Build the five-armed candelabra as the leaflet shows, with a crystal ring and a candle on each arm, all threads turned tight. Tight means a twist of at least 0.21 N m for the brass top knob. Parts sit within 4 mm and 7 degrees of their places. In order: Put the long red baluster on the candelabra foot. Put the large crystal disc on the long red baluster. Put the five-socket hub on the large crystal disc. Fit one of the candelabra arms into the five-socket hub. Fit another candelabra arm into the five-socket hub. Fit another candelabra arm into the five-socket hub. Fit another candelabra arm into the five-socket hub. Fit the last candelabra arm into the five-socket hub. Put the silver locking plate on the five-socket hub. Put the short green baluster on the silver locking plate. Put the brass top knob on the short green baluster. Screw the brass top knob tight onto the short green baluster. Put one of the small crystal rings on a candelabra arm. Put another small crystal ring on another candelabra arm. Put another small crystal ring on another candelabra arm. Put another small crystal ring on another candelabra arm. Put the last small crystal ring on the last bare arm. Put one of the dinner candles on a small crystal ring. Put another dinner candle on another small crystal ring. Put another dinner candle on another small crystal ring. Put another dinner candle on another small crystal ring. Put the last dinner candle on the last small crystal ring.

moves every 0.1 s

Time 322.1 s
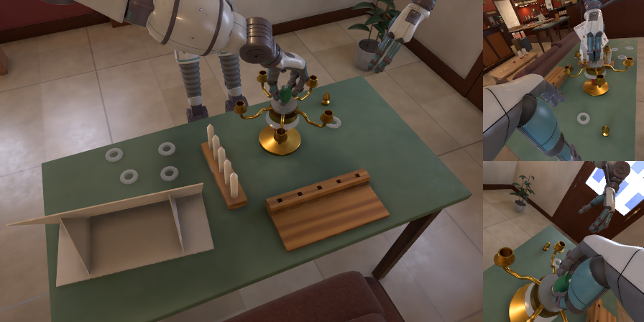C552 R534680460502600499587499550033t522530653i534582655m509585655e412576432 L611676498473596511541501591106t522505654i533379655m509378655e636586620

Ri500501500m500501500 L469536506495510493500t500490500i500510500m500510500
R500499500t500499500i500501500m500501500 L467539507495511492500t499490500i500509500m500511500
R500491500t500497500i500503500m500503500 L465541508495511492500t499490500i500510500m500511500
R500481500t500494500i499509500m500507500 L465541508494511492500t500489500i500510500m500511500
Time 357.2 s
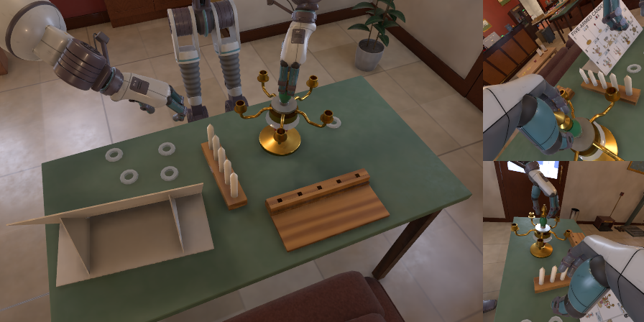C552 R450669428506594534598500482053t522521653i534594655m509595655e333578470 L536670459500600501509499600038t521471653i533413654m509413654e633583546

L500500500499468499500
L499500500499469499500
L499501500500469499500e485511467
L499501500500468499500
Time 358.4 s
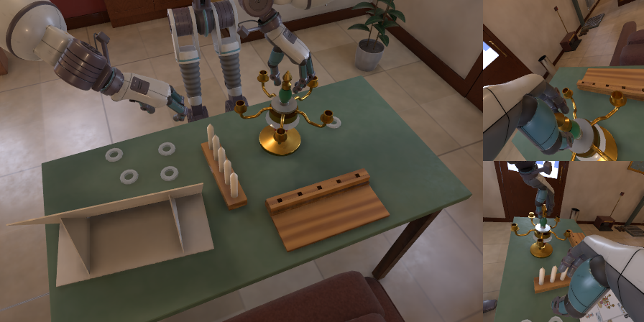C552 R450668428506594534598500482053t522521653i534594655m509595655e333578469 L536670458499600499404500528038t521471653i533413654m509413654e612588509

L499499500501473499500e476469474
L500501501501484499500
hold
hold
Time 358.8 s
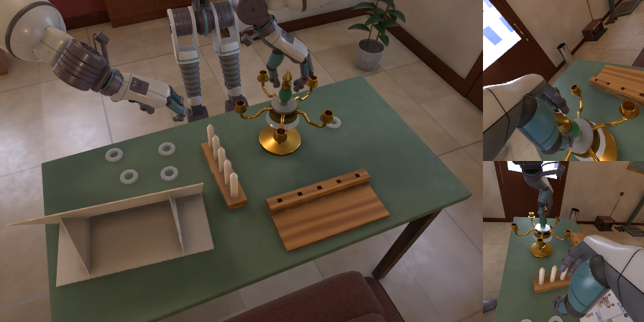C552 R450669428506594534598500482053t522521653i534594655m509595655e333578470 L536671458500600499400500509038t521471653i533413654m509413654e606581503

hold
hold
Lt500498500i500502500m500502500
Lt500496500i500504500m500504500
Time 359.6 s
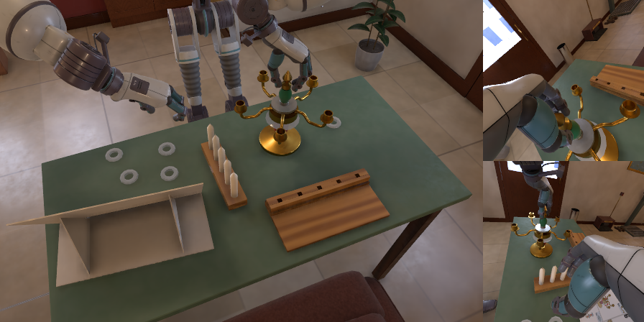C552 R450668428506594534598500482053t522521653i534594655m509595655e333578470 L536671459501600500400501509027t521467653i533420655m509420654e606581503

Lt500502500i500505500m500504500
Li500505500m500504500
Li500505500m500504500
Li500505500m500504500
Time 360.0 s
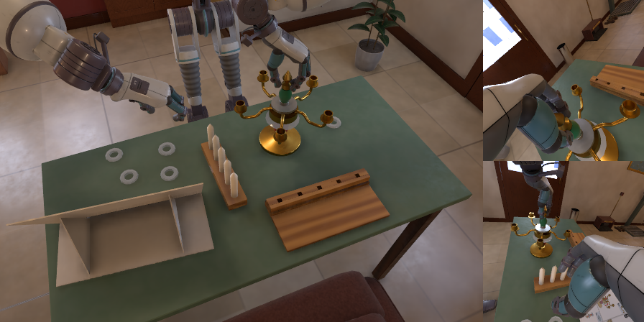C552 R450669428506594534598500482053t522521653i534594655m509595655e333578470 L536671458501600500400501509024t521469653i534425655m509425654e606581503

Li500499500m500504500
Lm500505500
Lt501494499i500504499m500502499
Lt502483496i499511497m500506496
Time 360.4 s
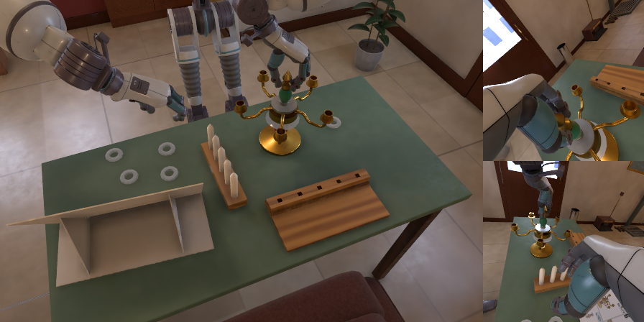C552 R450669428506594534598500482053t522521653i534594655m509595655e333578470 L536671459501600500400501509020t521467653i534426655m509427654e606581503

Lt503472492i498516495m499512494
Lm499512494
L500499500500505500500t502477494i497513496m499511496
L500499499500517500500e506489507
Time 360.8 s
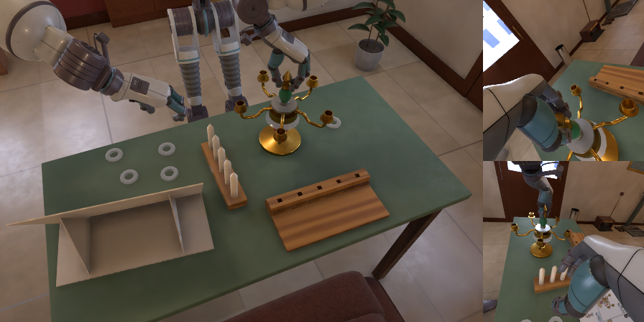C552 R450669428506594534598500482053t522521653i534594655m509595655e333578470 L536671459501600500401501515017t521465653i534427655m509428654e606580503

L500500499500528500500
L500500500500533500500t503476493i497514495m499511495
L500500501500533500500t504473491i497516494m499513494e518485520
L500500500500533501500t504469489i497518493m499514493
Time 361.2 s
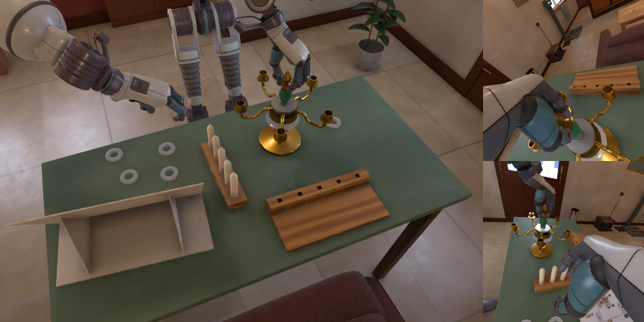C552 R450669428506594534598500482053t522521653i534594655m509595655e333578470 L536671458501600500418501558017t522465653i534427655m508429654e611574509

L500499501500533501500t503468488i497519492e521487528
L500499501500533501500m500514493
L500500501500533501500e522489532
L500499501500533501500
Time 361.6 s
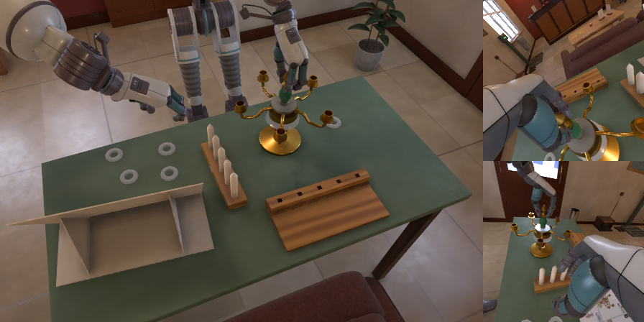C552 R450669428506594534598500482053t522521653i534594655m509595655e333578470 L536671458501600500454500589015t521464652i535427655m509429654e620569520

L500499501500533501500e521491535
L500499501500533501500e521498537
L500499501500533501500e521506538
L501499501500533501500e520509537
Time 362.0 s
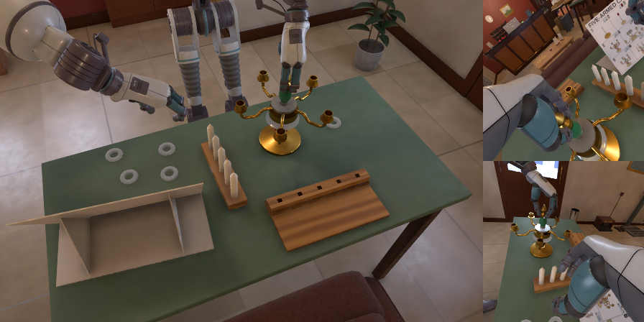C552 R450669428506594534598500482053t522521653i534594655m509595655e333578470 L536671458502600500500500600015t522463652i535426655m509429654e627568534

L501499501500533502500e515507532
L501499502501533502500e511501525
L501499502501532501500e507496517
L500499502501532501500t503470489i495521491
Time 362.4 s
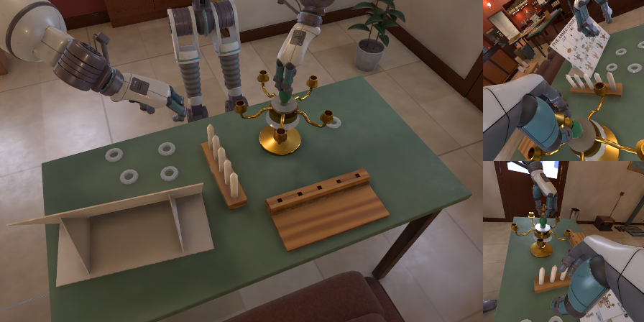C552 R450669428506594534598500482053t522521653i534594655m509595655e333579470 L535671458502600500546499589015t522463652i535426655m509428654e632569544

L500499502501530501500
L501499502501524501500
L501499502501519501500
L501499501501518500500
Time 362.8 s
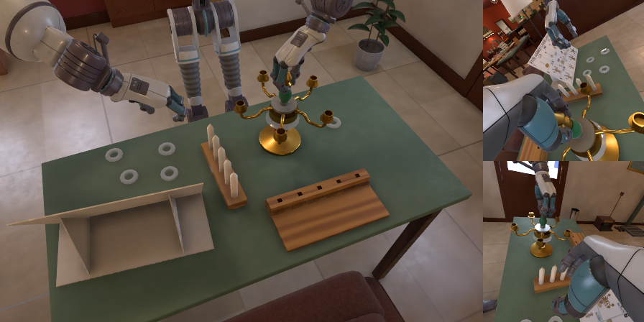C552 R450669428506594534598500482053t522521653i534594655m509595655e333578470 L535671458500600499574500567015t522463652i535426655m509428654e628558540

L502499501501518500500e498500496
L502499501501519500500e508528505
L502499502501520500500e512540508
L502499502501523500500
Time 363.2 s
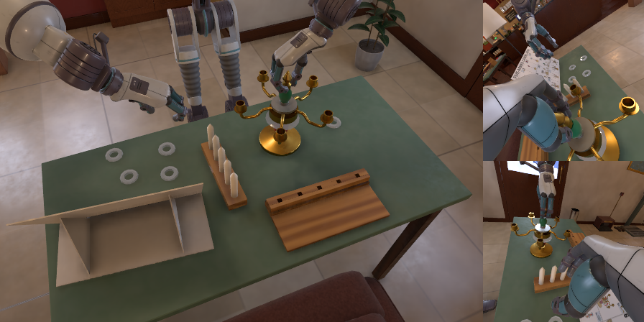C552 R450669428506594534598500482053t522521653i534594655m509595655e333578470 L535671458501600499590500544015t522462652i536426655m509428654e629564540

L502499501501528500500
L502499501501531500500
L502499502501533500500e493517482
L502499501501533499500
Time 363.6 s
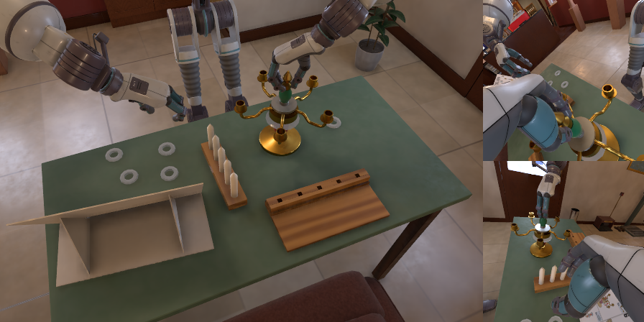C552 R450669428506594534598500482053t522521653i534594655m509595655e333578470 L535671458500600499600500499015t521462652i536426655m509428654e629576536

L502499501502533499500
L502499501502533499500i494522491m499514493e485506472
L503499501501533499500
L503499501501533499500e482500472
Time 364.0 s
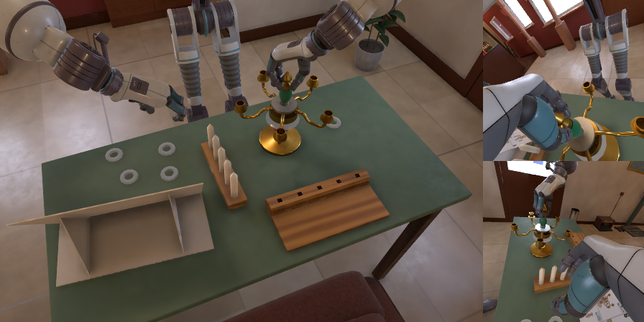C552 R450669428506594534598500482053t522521653i534594655m509595655e333578470 L535671458499600499589500454016t521462652i533425655m508428654e624579525

L503499501501533499500
L503499501501533498500e479498471
L503499500501533498500
L503499500501533498500e479496473
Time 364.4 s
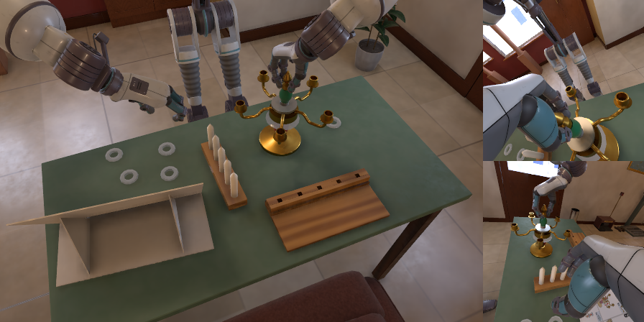C552 R450669428506594534598500482053t522521653i534594655m509595655e333578470 L535671458499600500557500418016t521463652i533425655m508428654e616580514

L503499500500533498500
L503499500500533498500e479494478
L503499500500533499500
L503499500500533499500e479486480
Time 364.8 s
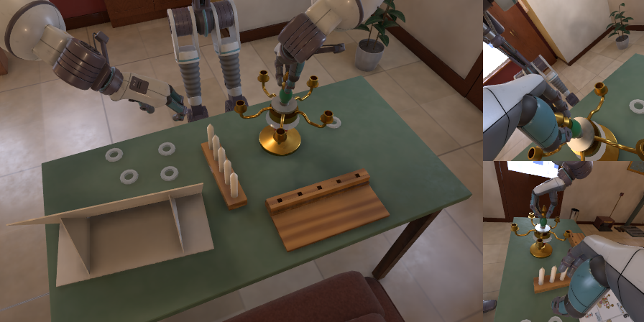C552 R450668428506594534598500482053t522521653i534594655m509595655e333578470 L535671459499600500513500401016t521463652i533425655m508428654e608578505

L502499500500533498500e479483480
L502498499500527498500
L502499499500514499500
L502499499500504499500
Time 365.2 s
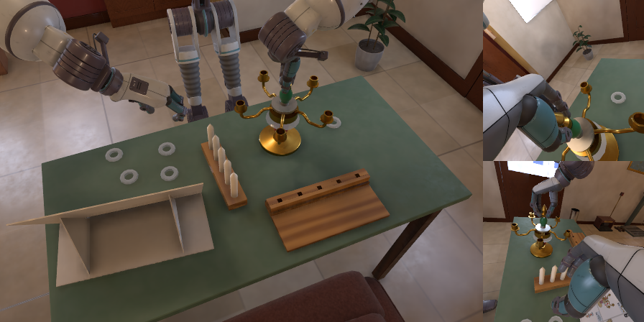C552 R450669428506594534598500482053t522521653i534594655m509595655e333578469 L535671459500600500482500402016t521463652i533426655m508428654e602574499

hold
hold
Lt502483495i498513496m500507497
Lt500498500i500501500m500501500
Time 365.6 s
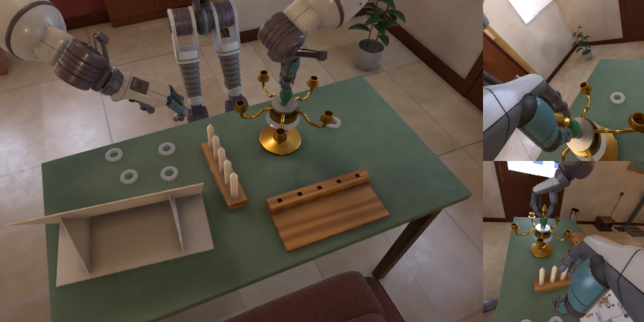C552 R450669428506594534598500482053t522521653i534594655m509595655e333578470 L535671459500600500482500402017t521464652i533425655m508428654e602574499

Lt500501500i500499500m500499500
hold
Lt500500499i499500499m500500499
Lt500501500i499499500m500499500
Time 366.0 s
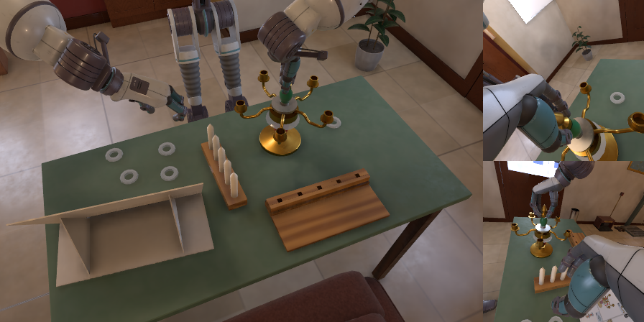C552 R450669428506594534598500482053t522521653i534594655m509595655e333578470 L535671459500600500482500402021t520466652i533423655m508426654e602574499

Lt500504500i499496500m500496500
Lt501508500i500490499m501488500
Lt501506501i501489499m501485500
Lt501503501i501494500m501490500
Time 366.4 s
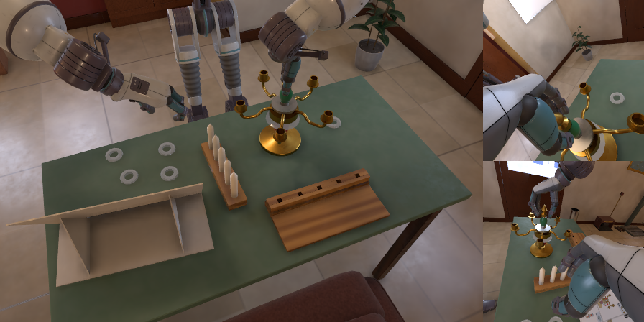C552 R450669428506594534598500482053t522521653i534594655m509595655e333578469 L536671458500600500482500402040t521472653i533413654m508412654e602574499

Lt500499500m501498500
Lt500498500i500501500
L500499501500495500500m500502500
L500500500500483500500e507501507
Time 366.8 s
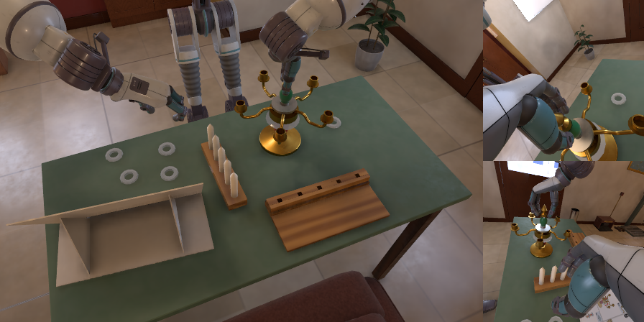C552 R450669428506594534598500482053t522521653i534594655m509595655e333578470 L535670459501600500488500401038t521471653i533413654m509413654e602574500

L501500500500474500500
L501500500500470500500
L501501500500470501500e517504516
L501501500500470501500
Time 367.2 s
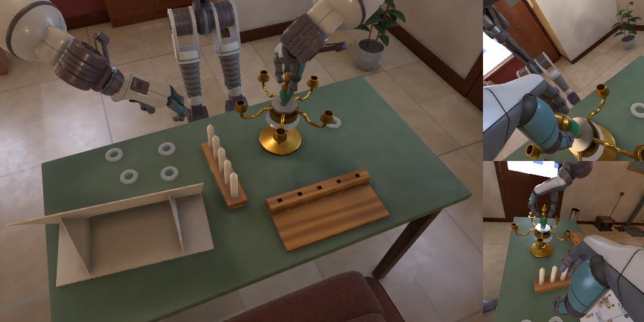C552 R450669428506594534598500482053t522521653i534594655m509595655e333578470 L536671458501600500530500404037t521471653i533413654m509413654e608576505

L500499500500470501500
L500500500500470501500e519502521
L500500500499470501500
L501500500499469501500
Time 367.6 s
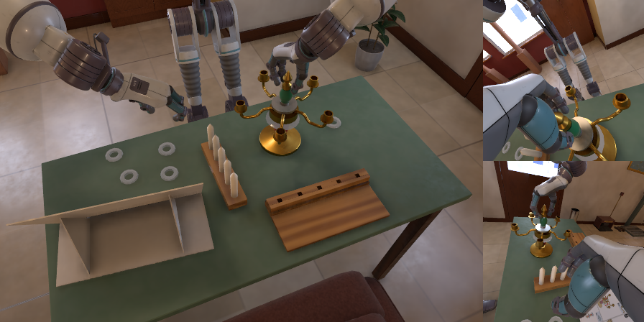C552 R450669428506594534598500482053t522521653i534594655m509595655e333578470 L536671458501600500567499426037t521471653i533413654m509413654e615577513

L501500501500469501500e519500526
L501500501500470501500
L500500500499470501500
L500501500499470501500e517498527
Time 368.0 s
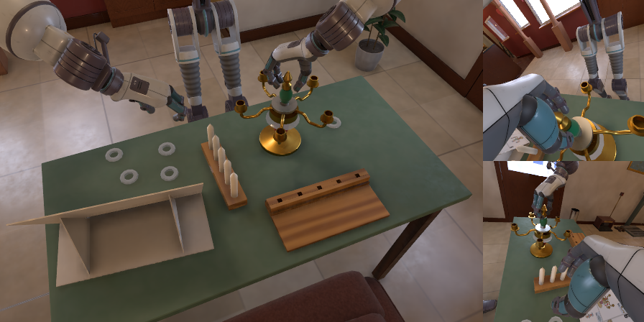C552 R450669428506594534598500482053t522521653i534594655m509595655e333578470 L536671458501600500592499462037t521471653i533413654m509413654e622577523

L500500500499470501500
L500498500499470501500e514492525
L500500501500470501500
L500500500499470501500e511488523
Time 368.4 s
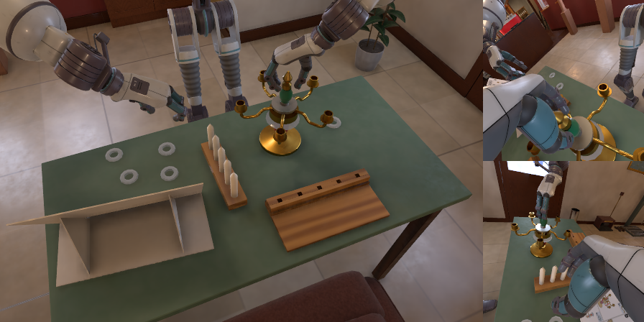C552 R450669428506594534598500482053t522521653i534594655m509595655e333579469 L536671458501600501600499504037t521471653i533413654m509413654e627574533

L500499500499470501500
L500499501499470501500
L500501501499471501500e506487516
L499500500499474501500
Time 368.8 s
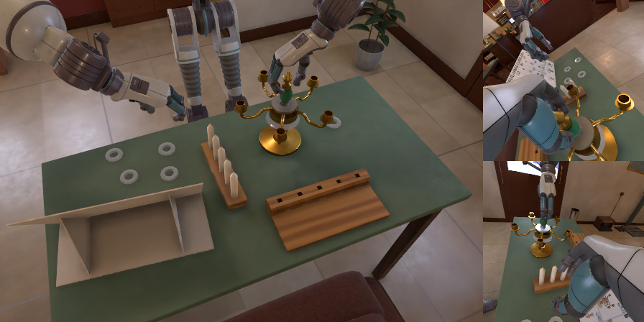C552 R450669428506594534598500482053t522521653i534594655m509595655e333578470 L536671458501600501589499545037t521471653i533413654m509413654e630567540

L499500501499477500500e500484506
L499499501499478500500e503496509
L499500502500479500500e508517514
L500501501500478500500e512535517
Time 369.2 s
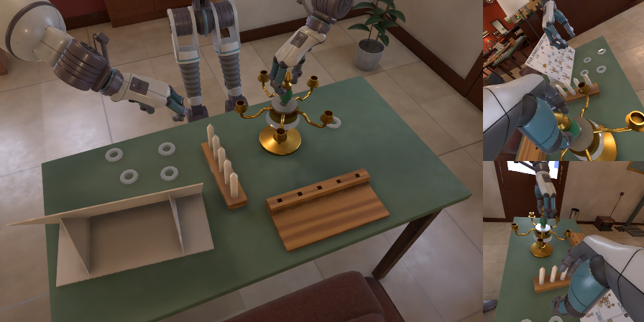C552 R450669428506594534598500482053t522521653i534594655m509595655e333578469 L535671459501600501571499571037t521471653i533413654m509413654e631566544

L501500500499475500500e511539517
L501502501499472500500
L500499499499470500500
L499499499499470500500
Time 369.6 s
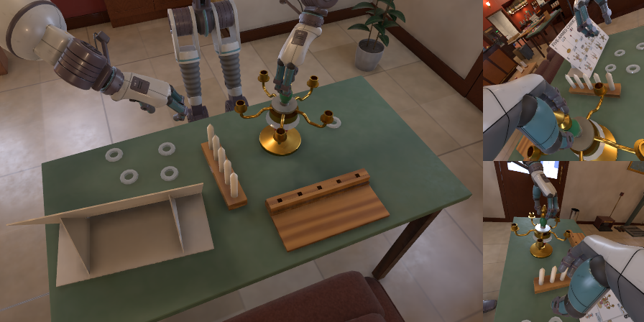C552 R450668428506594534598500482053t522521653i534594655m509595655e333578470 L536671458500600501537499593037t521471653i533413654m509413654e634580548

L499501500499470499500
L500501500499470499500e494514485
L500501500500470499500
L500500500500470499500
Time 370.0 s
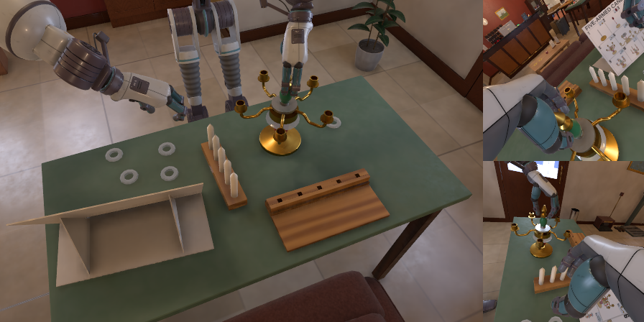C552 R450668428506594534598500482053t522521653i534594655m509595655e333578470 L536671458499600500494500600037t521471653i533413654m509413654e632586543

L499502501500470499500e487511471
L499501501500470499500
L499501501501470499500
L499501501501470499500e480507464
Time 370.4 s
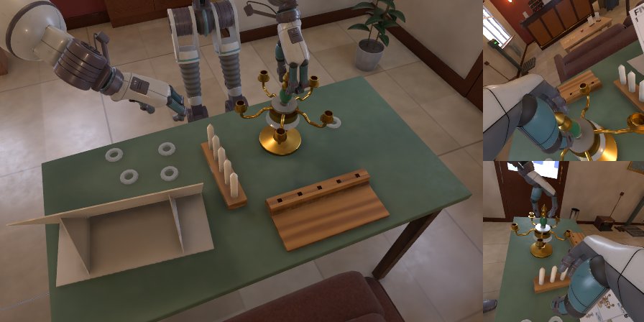C552 R450669428506594534598500482053t522521653i534594655m509595655e333578469 L536671458499600499452500588037t521471653i533413654m509413654e627591532

L499501500501470498500e478501462
L499501500501470498500
L499501500501470498500e478509469
L499502501502470499500e477502468
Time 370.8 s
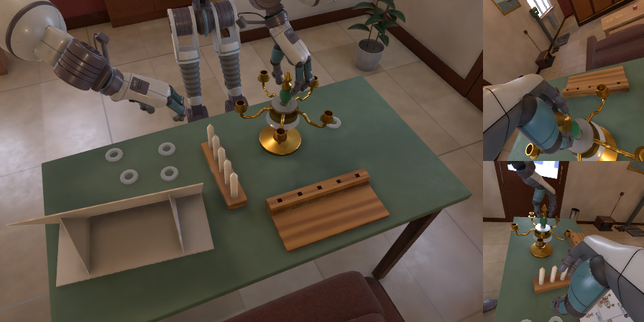C552 R450669428506594534598500482053t522521653i534594655m509595655e333578469 L536671458499600499419500559037t521471653i533413654m509413654e619594520

L499500501502471499500e476484466
L499500501502471499500e474472466
L499500500501470498500e473465468
L499500500502472499500e474466472
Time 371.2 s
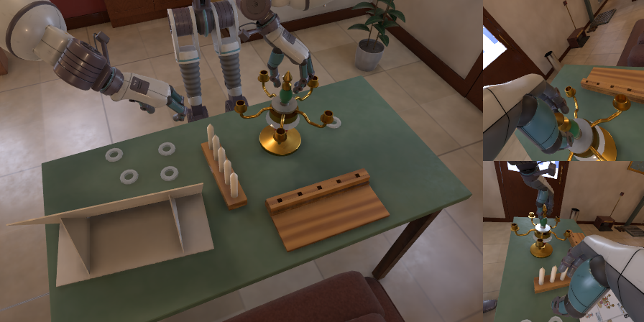C552 R450668428506594534598500482053t522521653i534594655m509595655e333578470 L536671458500600498402500520037t521471653i533413654m509413654e610585507

L500500501502482499500e483477482
hold
hold
L500499501501500500500
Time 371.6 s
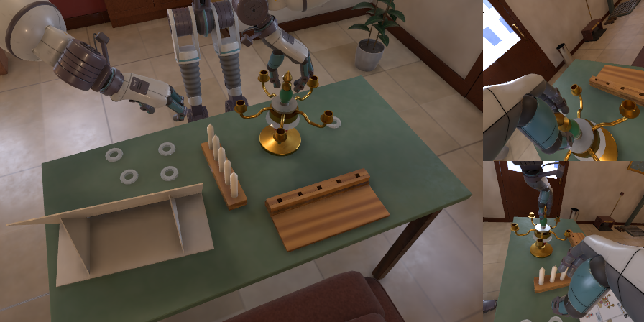C552 R450668428506594534598500482053t522521653i534594655m509595655e333578470 L536671458500600499400500510037t521471653i533413654m509413654e606579502

L500500501t500499500i500501500m500501500
Lt500496500i500504500m500504500
Lt500496500m500504500
Lt500496500i500504500m500504500
